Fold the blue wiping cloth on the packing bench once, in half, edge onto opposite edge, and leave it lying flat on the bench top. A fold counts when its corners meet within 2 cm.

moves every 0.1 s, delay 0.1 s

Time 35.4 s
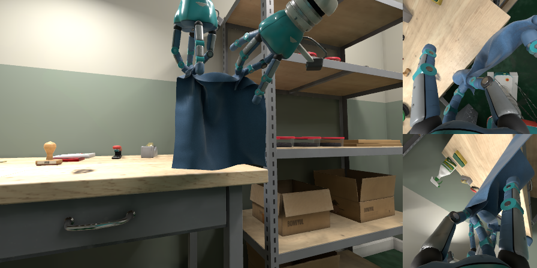C497 R530459347447541575418500442000t500496624i583500619m500509625r425500622e602447250 L499459341492592538598500520000t500501621i578500621m500488621r422500621e435414300

hold
hold
hold
hold
hold
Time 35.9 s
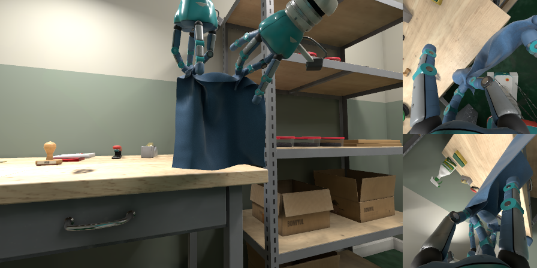C497 R530459347447541575418500442000t500496624i583500619m500509625r425500622e602447250 L499459341492592538598500520000t500501621i578500621m500488621r422500621e435414300

hold
hold
hold
hold
hold
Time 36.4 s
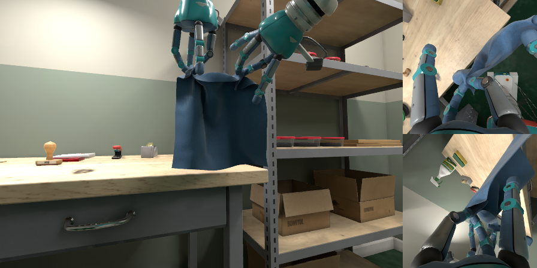C497 R530459347447541575418500442000t500496624i583500619m500509625r425500622e602447250 L499459341492592538598500520000t500501621i578500621m500488621r422500621e435414300

hold
hold
hold
hold
R499499499502500500500
R499500499505500500500 L500498498501500499500
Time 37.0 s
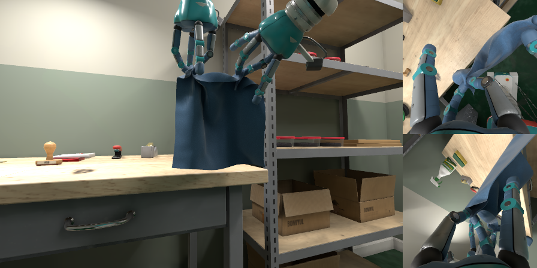C497 R530459347447541575418500442000t500496624i583500619m500509625r425500622e602447250 L499459341492592538598500520000t500501621i578500621m500488621r422500621e435414300

R500500498510500500500e505494493 L501498496501499499500e499503504
R500501496513500499500 L501499495501498500500e500504505
R500502496514499498500 L501501496
R500503496514499496500 L501501496500499500500
R500502497513499493500 L502500496500499500500
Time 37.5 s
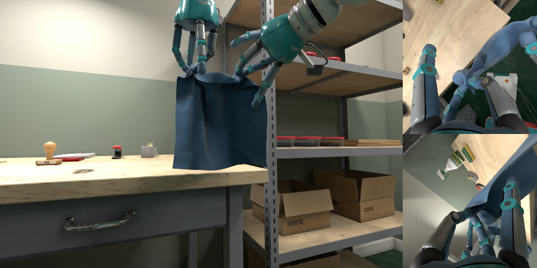C497 R530460346448526581419514443000t500496624i583500619m500509625r425500622e606447248 L500460340492592539598500522000t500501621i578500621m500488621r422500621e435415302

R500501498511499490500 L502501497501498500500
R499501498510499489500 L501502497
R499503498510500488500 L500502497500499500500
R500504499509500488500 L501503498500499500500
R500504499508499488500 L501503498
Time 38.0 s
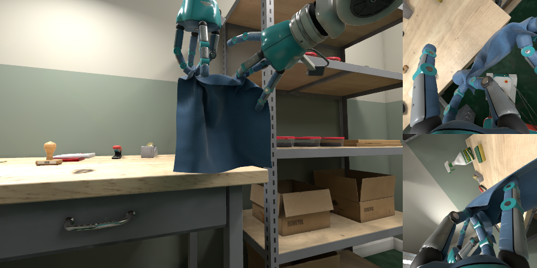C497 R530461346450520585424537447000t500496624i583500619m500509625r425500622e607451249 L501461339491592539597499524000t500501621i578500621m500488621r422500621e436415301

R499503499507499490500 L500503498500499500500
R499502499505499492500 L500502498
R499501499503499494500
R500499499502500496500
R500499499 L499499499
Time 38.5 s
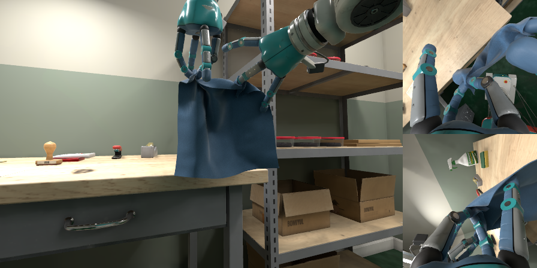C497 R530464346452519586433555450000t500496624i583500619m500509625r425500622e607451249 L501463338490592539597500526000t500501621i578500621m500488621r422500621e436415302

hold
hold
R499498499
hold
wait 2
R498501499 L498500499501499501500
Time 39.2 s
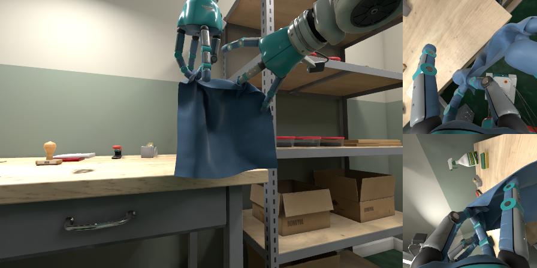C497 R530464346453519586433556451000t500496624i583500619m500509625r425500622e607451249 L501463338490592539597500526000t500501621i578500621m500488621r422500621e436415302

R496505500501499500500 L496502500
R493510503 L493506503
R490513508 L490508508500499500500
R488512516 L487507514
R487508522 L487503520500498500500
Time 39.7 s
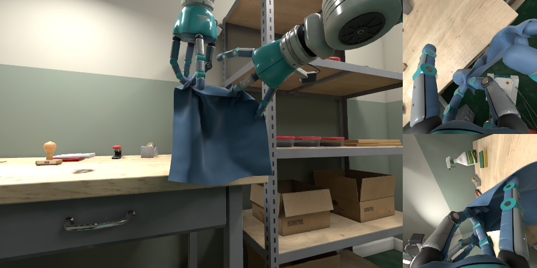C497 R527469348452519586434557451000t500496624i583500619m500509625r425500622e606456252 L498466341489591539596500527000t500501621i578500621m500488621r422500621e434416303

R488504526 L489501525
R490501528500500500500 L490500528
R492500529 L492500529
R493500528 L494500529
R495500524 L495500524501501500500
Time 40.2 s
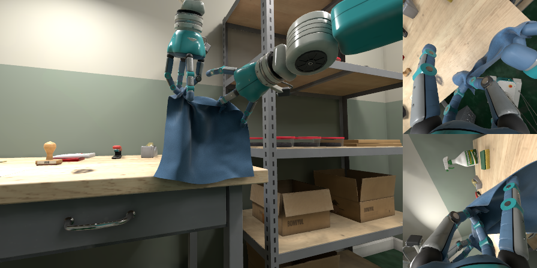C497 R522471365452519586434557450000t500496624i583500619m500509625r425500622e590456260 L492468357488591539596500529000t500501621i578500621m500488621r422500621e433421308

R497499518 L497500519
R498499512 L498499512
R499499507 L499499507
hold
R499498500
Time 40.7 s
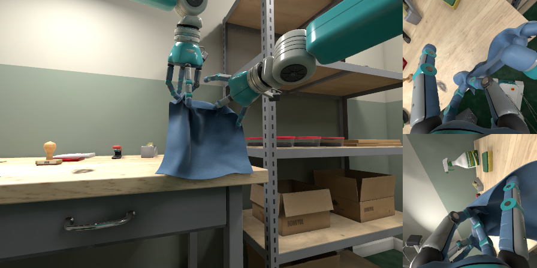C497 R521471371452519586434557451000t500496624i583500619m500509625r425500622e581453262 L491468363488591539596500528000t500501621i578500621m500488621r422500621e434423310

hold
hold
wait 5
R500498499e503504500
Re505509502 Le501498498
Re506512502
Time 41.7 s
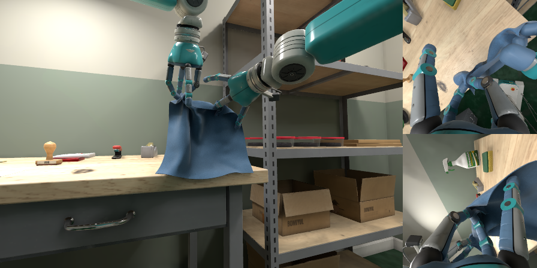C497 R521471371452519586434557451000t500496624i583500619m500509625r425500622e582455263 L491468363488591539596500528000t500501621i578500621m500488621r422500621e434423310

R500498499e506514503
Re506516503
R500497499e505520505
Re505522504
Re504523504
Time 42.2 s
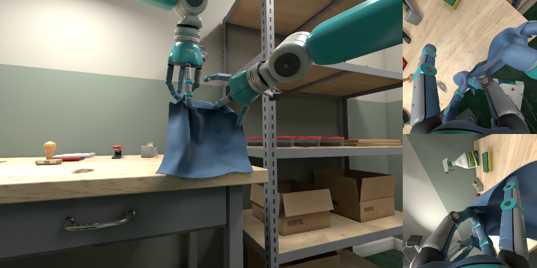C497 R521471371452519585434556450000t500496624i583500619m500509625r425500622e585461264 L491468363488591539596500528000t500501621i578500621m500488621r422500621e434422309

R500497500501501500500e501525504 Le499500500
R500498500e499527504
R500498501e496524504 L499499500
R500499503500501501500e495513502 L499500503
R498500508499502501500e488503504 L498501508500499499500
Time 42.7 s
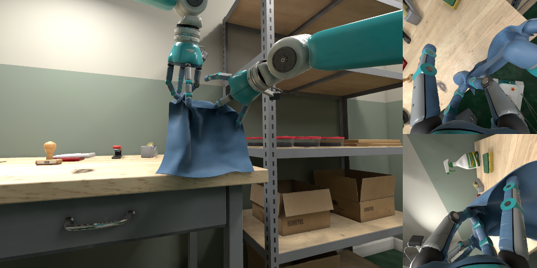C497 R521471372452519586434556451000t500496624i583500619m500509625r425500622e584475266 L491468363488591539596500528000t500501621i578500621m500488621r422500621e434423310

R495502514499502502500 L497504514
R495503517499503503500 L496506516500498500500
R496502514500503504500 L496506512
R498501508 L498503506500499500500
L499500502
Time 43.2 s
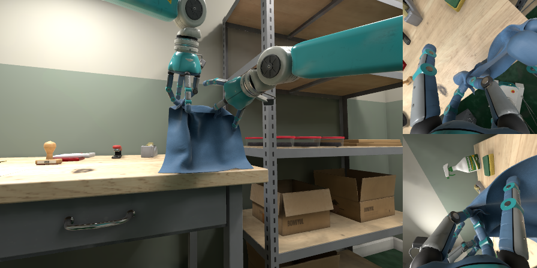C497 R519473379455518588429552453000t500496624i583500619m500509625r425500622e575475268 L490471370488591539595500530000t500501621i578500621m500488621r422500621e435425312

R499498500
hold
L499499499
hold
hold
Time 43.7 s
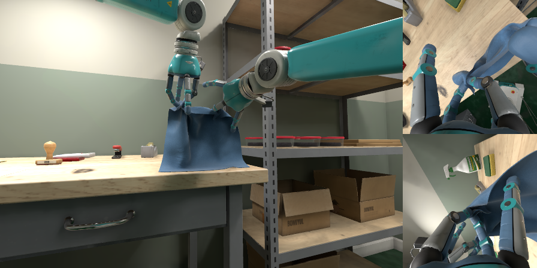C497 R519473379455518588429552453000t500496624i583500619m500509625r425500622e574475268 L490471371488591539595500530000t500501621i578500621m500488621r422500621e435425312

hold
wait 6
R500502501500501501500 L499502501
R499507503501501501500 L499507504500501500500
R498516506502501501500 L498516508500502500500
R498524508502502501500 L498524510500503500500
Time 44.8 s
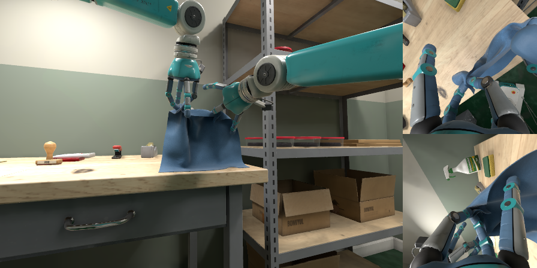C497 R519477381456516588428552455000t500496625i583500619m500509625r425500622e573478269 L490475373488591539596500529000t500501621i578500621m500488621r422500621e435427314

R499529507502503501500 L498528510500503500500
R500528505501503501500 L499528508501503500500e499508507
R500525502 L500525505501503500500e500506505
R501521501501501500500 L500521503
R500515500 L500516501500502500500
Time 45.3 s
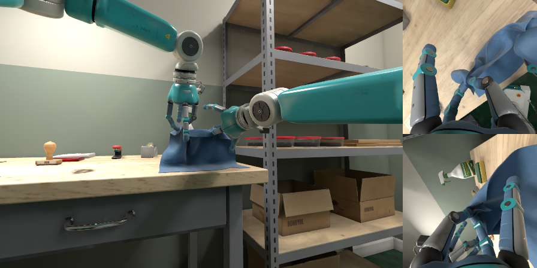C497 R519491384459514590425552458000t500496625i583500619m500509625r425500622e569487269 L489490377490591540597500524000t500501621i578500621m500488621r422500621e434432317

R500508500500501500500 L500509501
R500502499
hold
L500499499
hold
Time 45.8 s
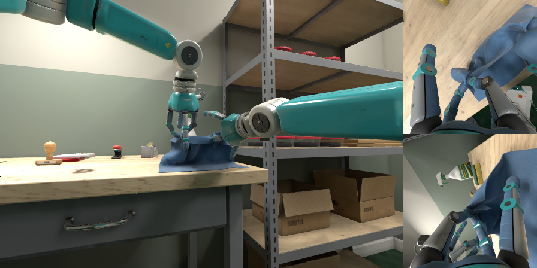C497 R519494384460514591425552459000t500496625i583500619m500509625r425500622e568489268 L490493378491591540597500523000t500501621i578500621m500488621r422500621e434433318

hold
R500499498498500499500 L500500498499500499500
R501500497496500497500 L501504497497501499500
R503500496492501496500 L503508497496502499500
R505501494488502495500 L505511496495502499500
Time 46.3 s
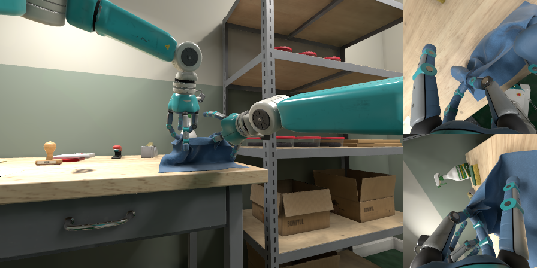C497 R520495383461521590426552456000t500496625i583500619m500509625r425500622e570487269 L490495377492593537598500522000t500501621i578500621m500488621r422500621e435434319

R507501492487502494500 L507510495494502499500
R507501491486502494500 L508506494494502499500
R508500491486502494500 L508504492494502498500
R508501490486502494500 L508503491495501498500
R509502489486502495500 L509503490494501499500
